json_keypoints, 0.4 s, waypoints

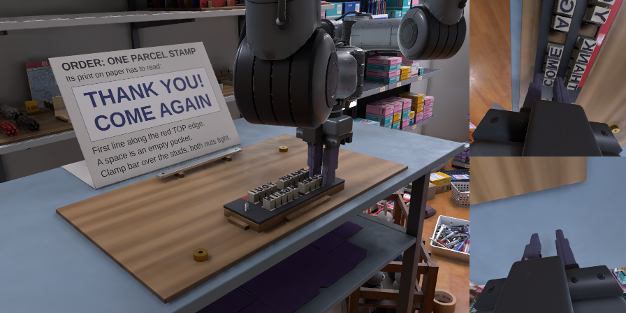R 429 -417 877, 0 0 -100, 100 -3 0, 28. L 206 -89 846, 0 0 -100, 100 -3 0, 22. Base. Camera -245 574 1177, 68 -65 -34, -70 -72 -3
{"right": {"points": [428.7, -417.3, 997.2, 404.7, -416.6, 877.2, 453.0, -417.9, 877.2]}, "left": {"points": [206.2, -88.8, 965.5, 227.1, -89.4, 845.5, 185.0, -88.2, 845.6]}, "base": [0.0, 0.0, 0.000]}

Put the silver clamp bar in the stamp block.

{"right": {"points": [429.2, -412.8, 997.2, 402.3, -412.0, 877.1, 456.6, -413.5, 877.2]}, "left": {"points": [206.1, -88.6, 970.6, 230.2, -89.4, 850.6, 182.0, -88.1, 850.6]}, "base": [-0.2, 0.3, 0.000]}
